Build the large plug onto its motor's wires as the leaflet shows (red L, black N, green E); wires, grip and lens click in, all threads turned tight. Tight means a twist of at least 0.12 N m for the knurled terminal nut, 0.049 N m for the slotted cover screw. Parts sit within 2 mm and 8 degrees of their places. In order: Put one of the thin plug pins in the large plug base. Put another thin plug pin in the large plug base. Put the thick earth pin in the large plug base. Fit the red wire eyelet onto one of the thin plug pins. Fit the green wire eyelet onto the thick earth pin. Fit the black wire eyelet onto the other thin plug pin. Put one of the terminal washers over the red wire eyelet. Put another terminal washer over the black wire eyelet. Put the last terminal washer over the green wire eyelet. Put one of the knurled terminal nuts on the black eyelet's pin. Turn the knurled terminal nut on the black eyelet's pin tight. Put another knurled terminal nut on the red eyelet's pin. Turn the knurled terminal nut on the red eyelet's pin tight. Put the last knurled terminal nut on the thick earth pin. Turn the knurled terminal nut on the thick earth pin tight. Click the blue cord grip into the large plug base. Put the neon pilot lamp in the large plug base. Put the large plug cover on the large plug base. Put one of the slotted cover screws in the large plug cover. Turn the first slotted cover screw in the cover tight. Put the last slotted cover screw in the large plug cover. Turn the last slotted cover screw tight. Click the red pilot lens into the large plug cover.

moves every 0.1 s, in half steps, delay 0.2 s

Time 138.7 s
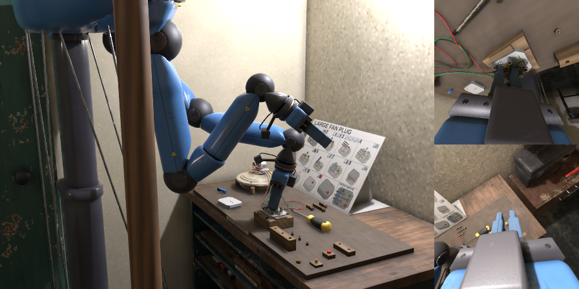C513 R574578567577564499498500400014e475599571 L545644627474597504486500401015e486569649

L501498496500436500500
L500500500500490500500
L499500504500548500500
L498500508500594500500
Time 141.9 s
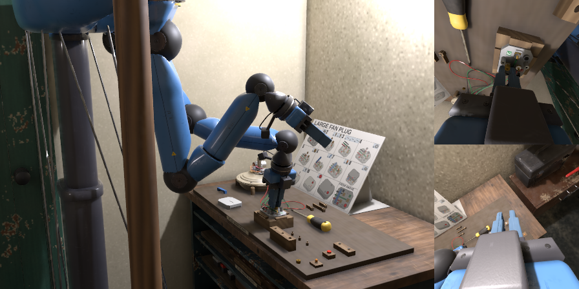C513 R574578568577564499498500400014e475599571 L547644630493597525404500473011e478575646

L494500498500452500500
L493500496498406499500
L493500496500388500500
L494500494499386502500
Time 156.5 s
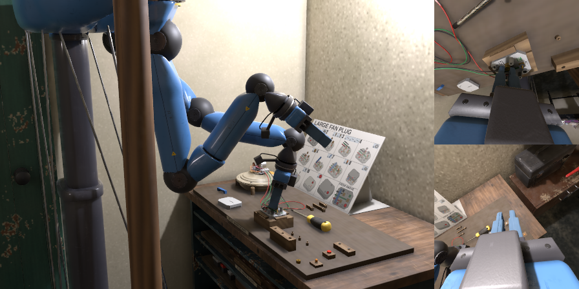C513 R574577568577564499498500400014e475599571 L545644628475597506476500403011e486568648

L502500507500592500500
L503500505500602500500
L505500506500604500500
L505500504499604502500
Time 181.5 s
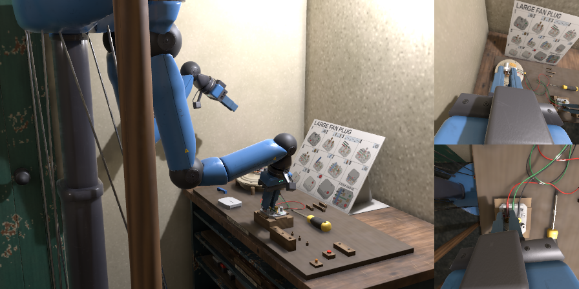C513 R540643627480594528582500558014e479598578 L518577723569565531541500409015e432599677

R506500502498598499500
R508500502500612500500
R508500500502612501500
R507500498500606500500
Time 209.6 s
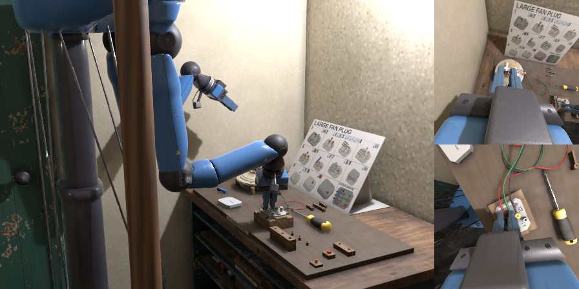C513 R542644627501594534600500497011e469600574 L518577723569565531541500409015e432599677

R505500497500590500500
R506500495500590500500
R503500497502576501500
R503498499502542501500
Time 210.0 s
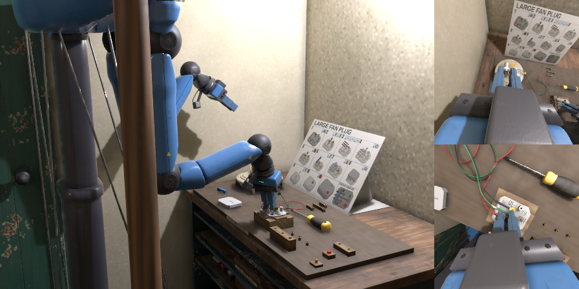C513 R543644626523594525575499434011e462600570 L518577723569565531541500409015e432599677

hold
R500500500
hold
R500500500500500500510
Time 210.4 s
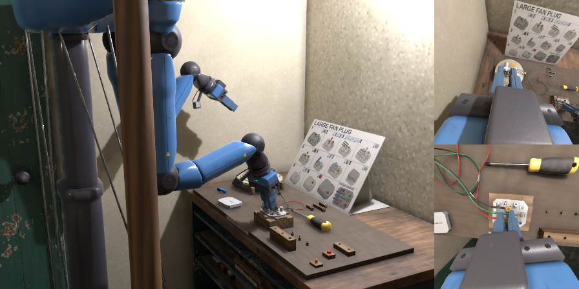C513 R543644626527594521562500421011e462600569 L518577723569565531541500409015e432599677

R500500500500500500503
hold
hold
hold
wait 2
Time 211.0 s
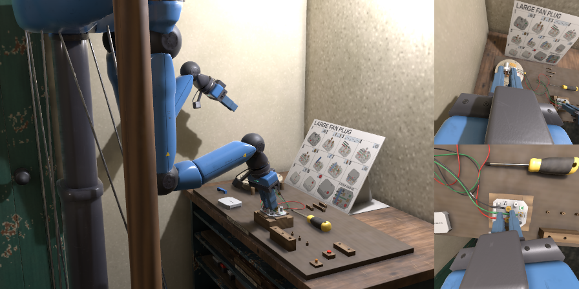C513 R543644626527594521562500421014e462600569 L518577723569565531541500409015e432599677

R497498501500466500500
R495498503499434502500
R495500503500424500500
R495500503500428500500
R497500501500454500500
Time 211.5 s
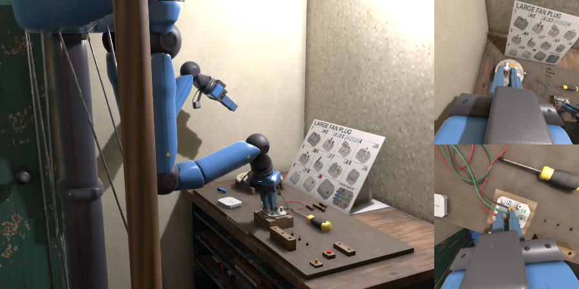C513 R543644627519594528583500445014e463600570 L518577723570565531541500409015e432599677

R499500502500484500486
hold
R498498499
hold
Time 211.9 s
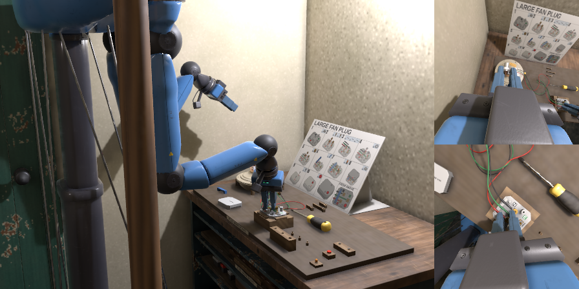C513 R542644627510594533595500470014e466600572 L518577723569565531541500409015e432599677

hold
hold
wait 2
R503500499500544500500
R505500497500582500500
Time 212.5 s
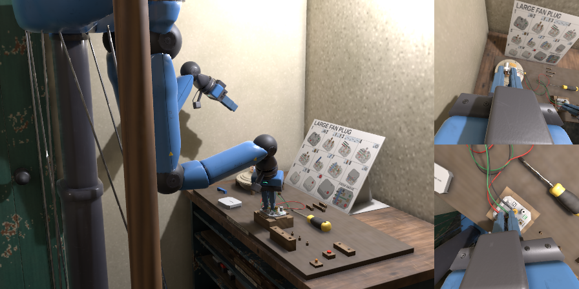C513 R542644627510594533595500469011e466600572 L518577723569565531541500409015e432599677

R503498497500560500500
hold
R500500500500504500500
hold
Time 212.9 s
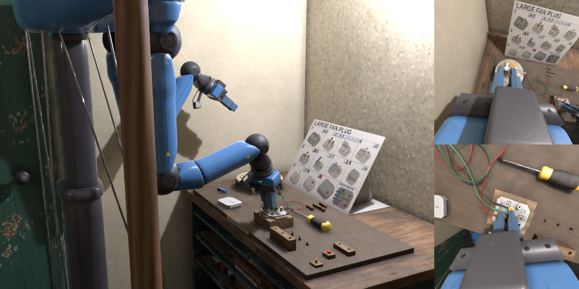C513 R543644626522594526576500435011e462600570 L518577723570565531541500409015e432599677

hold
hold
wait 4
R503500499500544500500
R504500495500578500500
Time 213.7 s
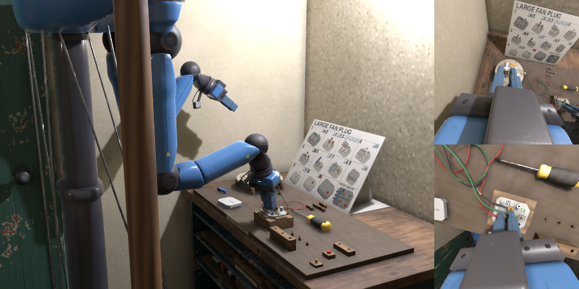C513 R543644626522594526576500435011e462600570 L518577723569565531541500409015e432599677

R503500497500556500500
R502500501502520501500
R500500500
hold
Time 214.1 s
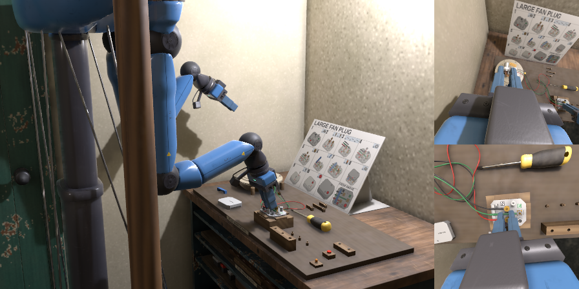C513 R544644626530594515546500411011e462600570 L518577723570565531541500409015e432599677

R500500500500500500510
R500500500500500500504
R500500500500492500500
R499500504500456500500
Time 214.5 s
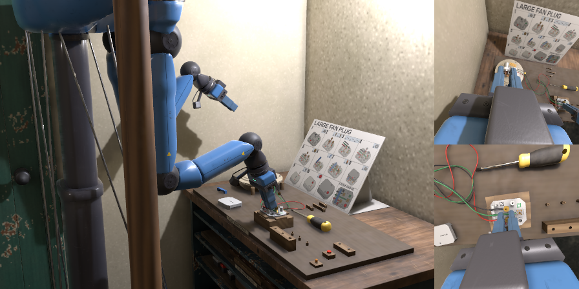C513 R544644626530594516545500411011e462600569 L518577723569565531541500409015e432599677

R496500505500418500500
R494500505500402500500
R492500504500398500500
R492500504500396500500
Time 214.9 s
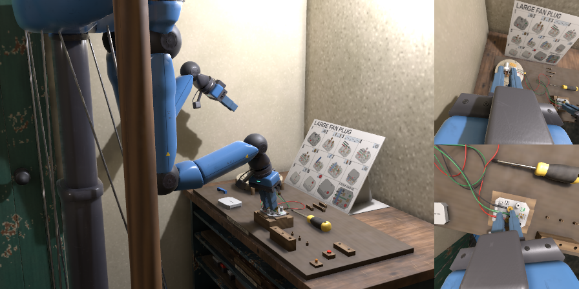C513 R543644627519594529584500445015e463600570 L518577723570565531541500409015e432599677

R493500502500396500500
R492500500500398500500
R492500500500404500485
R496498499500440500500
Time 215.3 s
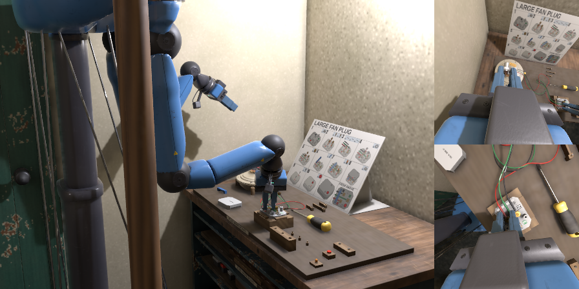C513 R541644627493594534598500520015e473599575 L518577723570565531541500409015e432599677

R498498499
hold
R500500500500506500500
R502500501500542500500
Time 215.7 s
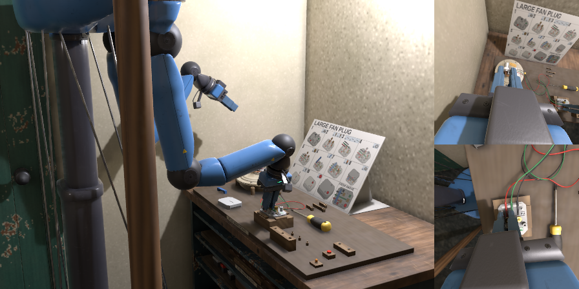C513 R540644627484594531589500545011e477599577 L518577723569565531541500409015e432599677

R506500502498582499500
R506500500498600499500
R507500498500604500500
R507500498502604501500
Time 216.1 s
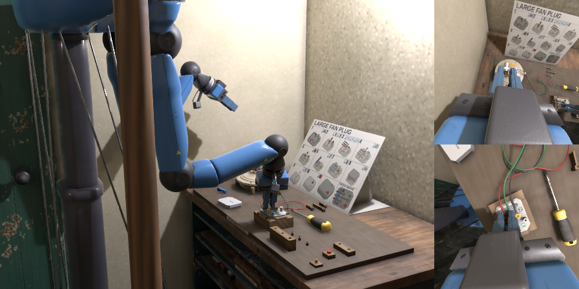C513 R542644627502594534600500496011e469600573 L518577723569565531541500409015e432599677

R507500498502596501500
R503500497500560500500
hold
R500500500
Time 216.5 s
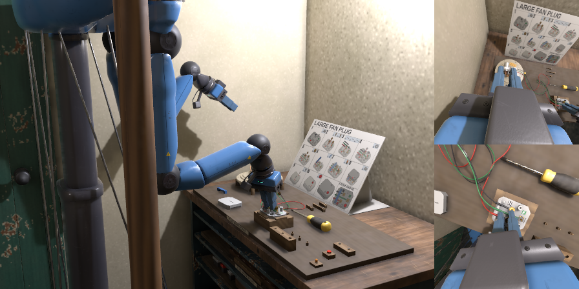C513 R543644627522594526577500437011e462600570 L518577723570565531541500409015e432599677

hold
R500500500500508500500
R503500497500544500500
R504500495500576500500
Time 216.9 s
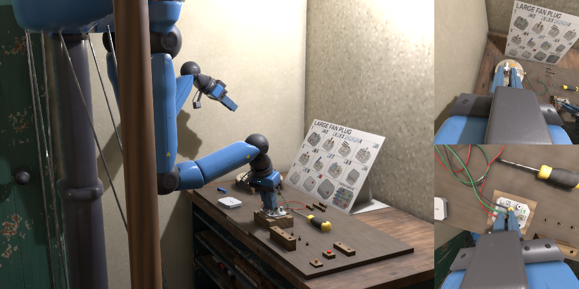C513 R543644627523594525575500434011e462600570 L518577723570565531541500409015e432599677

R503500497500556500500
R500500500502520501500
R500500500
R500500500500500500500
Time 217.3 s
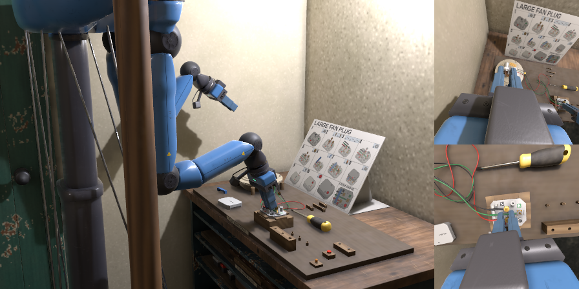C513 R544644626530594516546500411011e462600569 L518577723570565531541500409015e432599677

hold
R500500500500500500510
R500500500500500500504
R500500500500492500500
R499500504500456500500
R496500505500418500500
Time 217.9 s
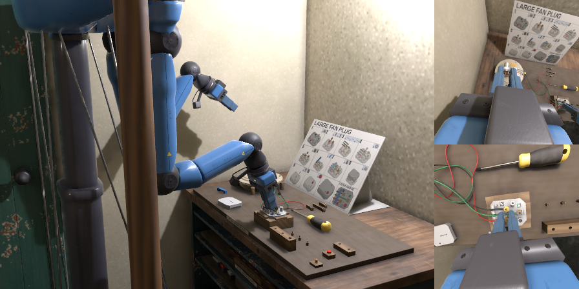C513 R544644626530594516546500411011e462600569 L518577723570565531541500409015e432599677

R494498505500402500500
R492498504500398500500
R491500503500398500500
R493500502500398500500
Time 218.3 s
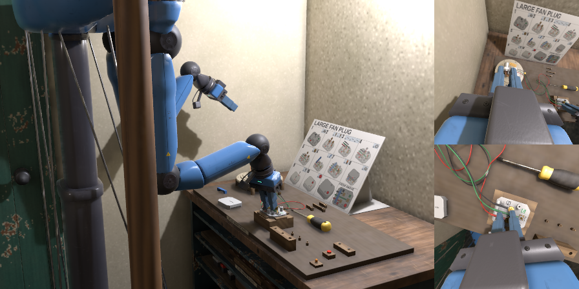C513 R543644627516594530589500454015e465600571 L518577723570565531541500409015e432599677

R492500500500396500500
R492500498500404500485
R496498499500442500500
R498498499500480500500
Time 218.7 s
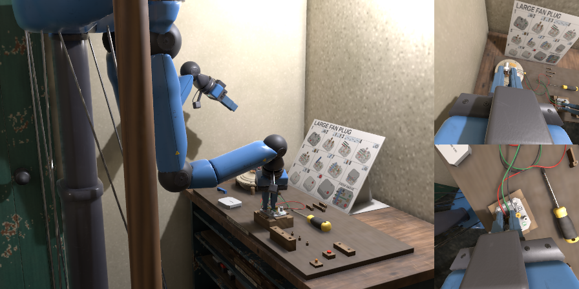C513 R541644627490594533596500529015e476599576 L518577723569565531541500409015e432599677

hold
hold
hold
R500500500500506500500
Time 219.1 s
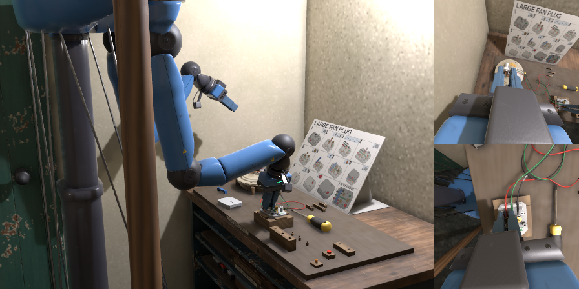C513 R540644627484594531589500545011e477599577 L518577723569565531541500409015e432599677

R504500501500542500500
R506500502500582500500
R506500500500600500500
R506500500500604500500
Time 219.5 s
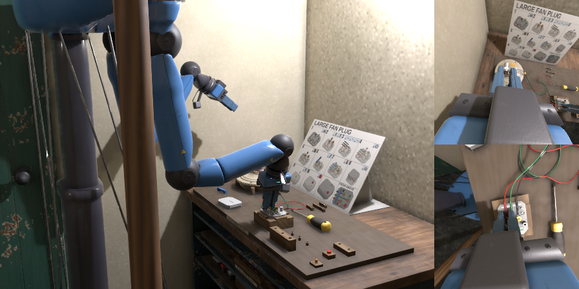C513 R541644627491594533597500524011e472599575 L518577723569565531541500409015e432599677

R507500498499604502500
R507500498499596502500
R503500497500558500500
R501500498502522501500
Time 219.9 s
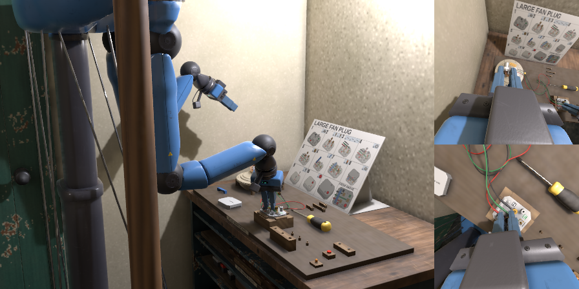C513 R543644627517594529586500449011e463600570 L518577723569565531541500409015e432599677

hold
hold
R503500497500544500500
R504500495500580500500
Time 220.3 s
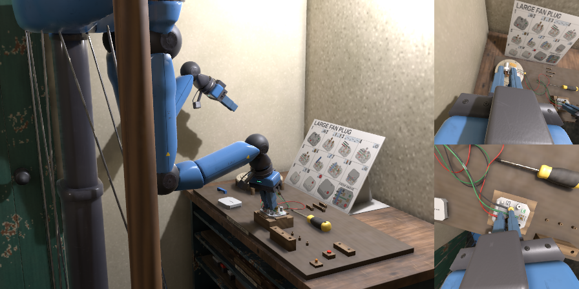C513 R543644627522594526576500435011e462600570 L518577723569565531541500409015e432599677

R503498497500558500500
hold
hold
hold
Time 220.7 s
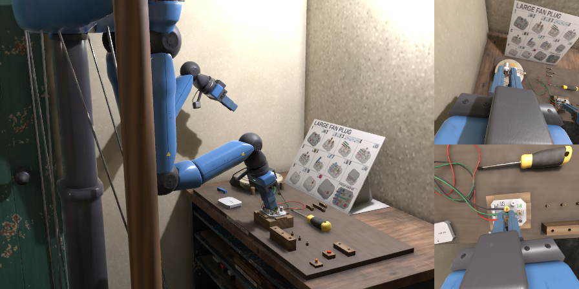C513 R544644626530594516546500411011e462600569 L518577723570565531541500409015e432599677

R500500500500500500510
R500500500500500500504
R500500500500494500500
R499500504500464500500
R496500505500432500500
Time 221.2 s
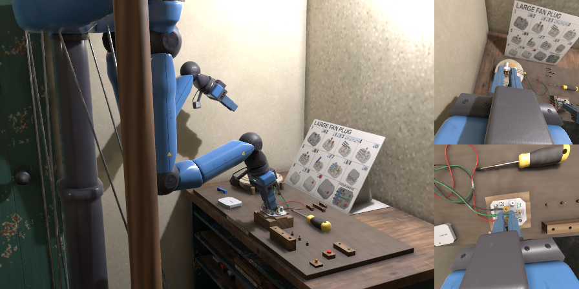C513 R544644626530594516546500411011e462600569 L518577723570565531541500409015e432599677

R494500505500418500500
R494500505500414500500
R494500505500414500500
R493500502500420500485
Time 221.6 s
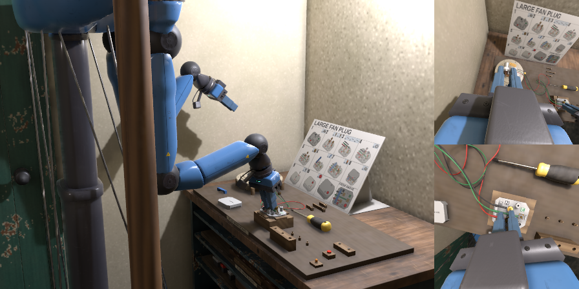C513 R543644627519594528583500445014e464600571 L518577723570565531541500409015e432599677

R496498501500452500500
R498498499500484500500
hold
R500500500500506500500
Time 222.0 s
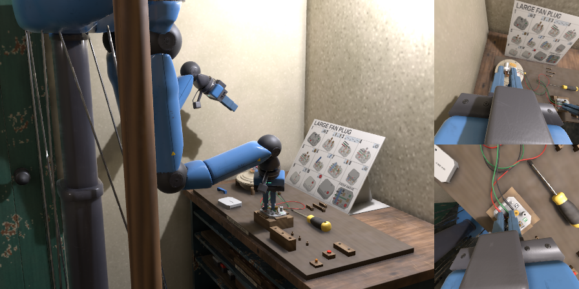C513 R542644627504594534599500487011e468600573 L518577723569565531541500409015e432599677

R503500499500542500500
R505500497500574500500
R503498499500556500500
hold
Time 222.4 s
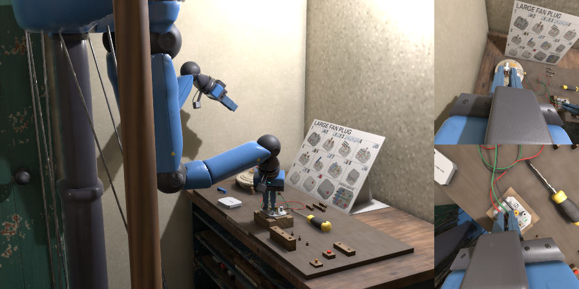C513 R542644627511594532594500467011e465600571 L518577723569565531541500409015e432599677

R500500500
hold
hold
R503500499500544500500
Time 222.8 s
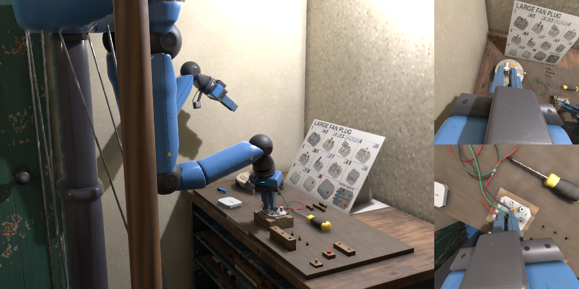C513 R543644627516594530588500452011e464600571 L518577723569565531541500409015e432599677

R506500495500580500500
R503498497500558500500
hold
hold
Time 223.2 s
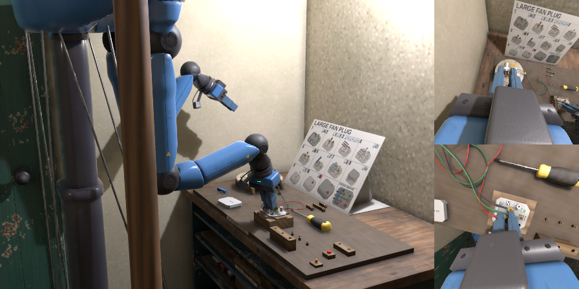C513 R543644626526594522565500424011e462600570 L518577723570565531541500409015e432599677

hold
R500500500501502498510
R500500500501502498503
R500498500500500500500
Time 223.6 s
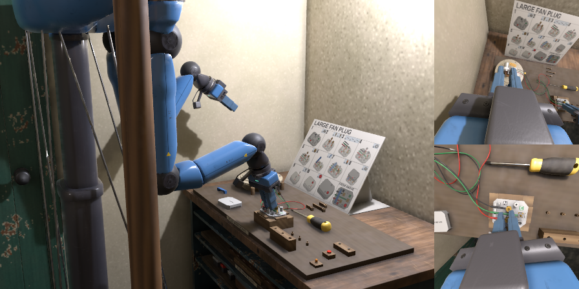C513 R543644626526594521563500422011e462600570 L518577723569565531541500409015e432599677

hold
hold
hold
hold
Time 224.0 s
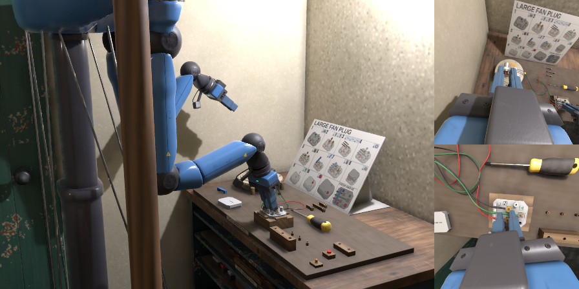C513 R543644626527594521562500422014e462600570 L518577723569565531541500409015e432599677

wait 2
R500490500 L520524489485488502504
R501478498 L541552477465472504500
R510460495503502497500 L558574470453460509500
R520442489505506491500 L566586462446450511500
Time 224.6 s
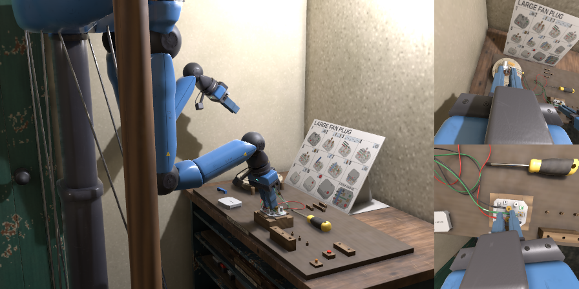C513 R543642626527594521562500422014e462600570 L522583721565570530550489414015e434598677

R533420481507510483500 L569590459446444513500
R542402473511512478500 L569590459448440513500
R547390469513512477500 L569590459451436516500
R547384469513514477500 L567590458455434517500
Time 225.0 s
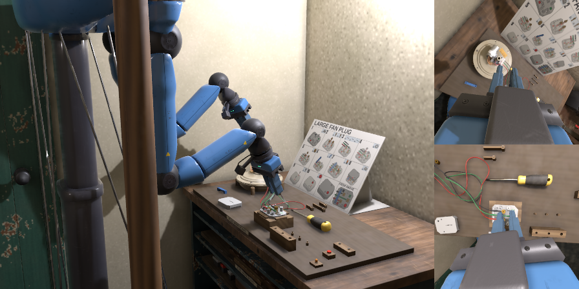C513 R550624622539589525557498418014e462600570 L537603712547586522581468451019e446596678

R549384469514514475500 L569590459461434519500
R549386469514512475500 L567588460464432520500
R544396472513510479500 L557584465469434520500
R541404475512510481500 L547582471475438520500
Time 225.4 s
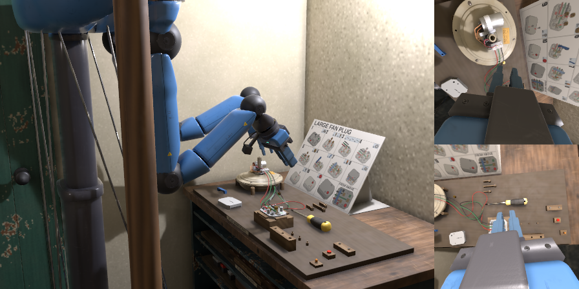C513 R561599615557577529548498412014e467600572 L552623703524596512597475508019e463588679

R534416477512510483500 L527584479479440521500
R529428482511508485500 L509588490483442520500
R519452487507504490500 L499578497489456515500
L496556499493476508500
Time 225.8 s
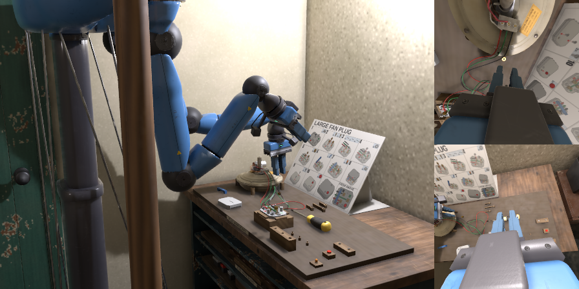C513 R569580610568566531542500409014e476599575 L559643698504600503584495554019e479578681

R500496500 L496532501497490501500
hold
hold
L500500500500500500500
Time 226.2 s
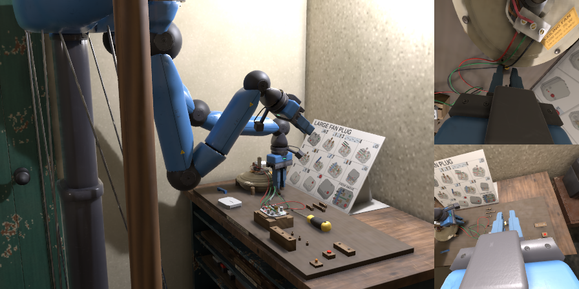C513 R570578609569565532541500409014e477599575 L559651698500600500578500563019e482575682

L500500500
R500500500
hold
L500510500
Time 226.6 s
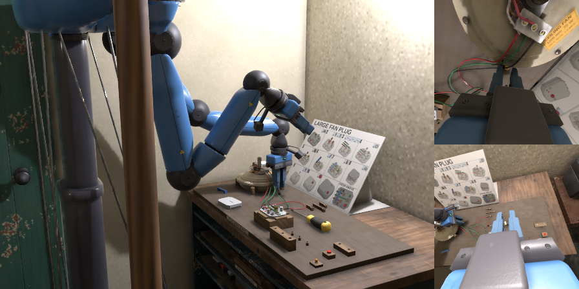C513 R570578609569565532541500409014e477599575 L559651698500600500578500563019e482574682

L500526500
L503530499
L503524499
L500514500
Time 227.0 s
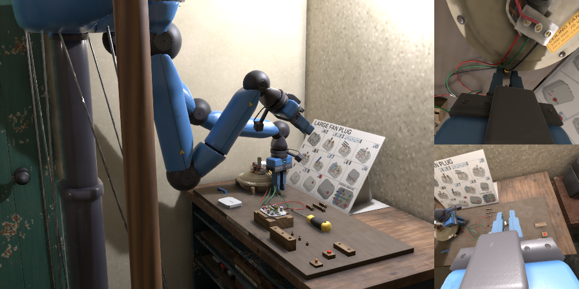C513 R569578609569565532541500409014e477599575 L559655698500600500578500563019e484572683

hold
hold
L499504497498500499488
hold
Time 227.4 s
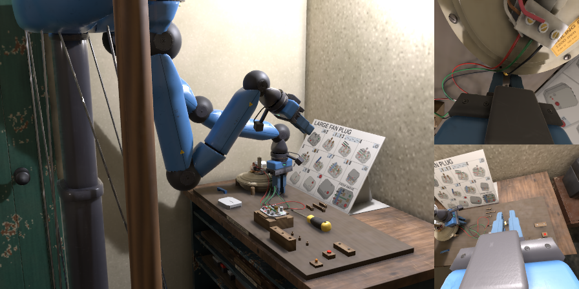C513 R569578609569565532541500409014e477599575 L559657698500600500578500563019e485571683

hold
hold
hold
hold
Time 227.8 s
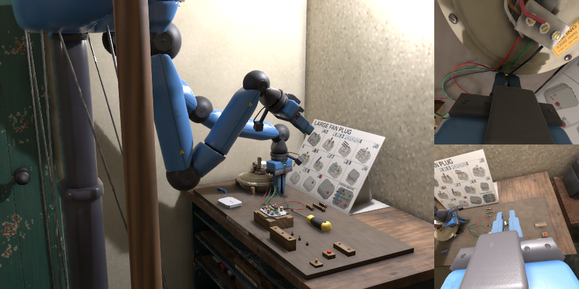C513 R569578609569565532541500409014e477599575 L559657698500600500578500563011e485571683

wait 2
R505500470500510500500 L501492498
R507500435499520502500 L501478498
R511500405499528502500 L500456500
R513500385499534502500 L499436496500498500500
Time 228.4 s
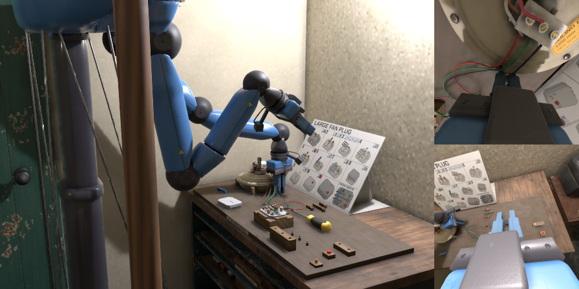C513 R570578603571565526534500406014e477599574 L559655698500600500578500563011e484573682

R511500376500536500500 L496418474500494500500
R511498382499536497500 L490414445499494502500
R509498402499530497500 L485444407501494503500
R507498429499522497500 L481482377501494503500
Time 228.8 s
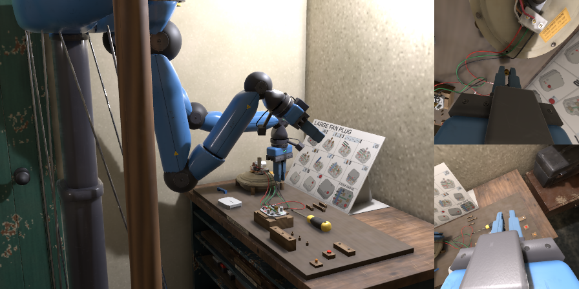C513 R573578577576565507509500400014e475599572 L558638692501600500576500565011e479578679

R505500462499512497500 L481500366499494502500
L481500364498494499500
R500500500500502500500 L479500364498494499500
L477500365500494500500
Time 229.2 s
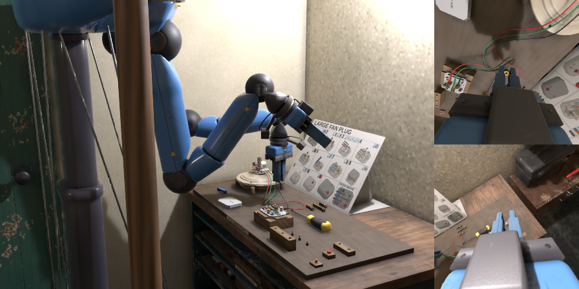C513 R574578567577564500499500400014e475599571 L554636664500600500573500569011e474582667

L479498366500494500500
L480500368498494499500
L483504378498494499500
L486510395499494502500
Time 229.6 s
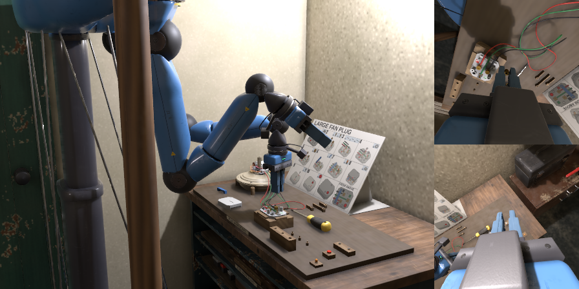C513 R574578567577564499499500400014e475599571 L549636634500600500569500572011e472582655

L491524441
L497532482
L497524501
L499508504
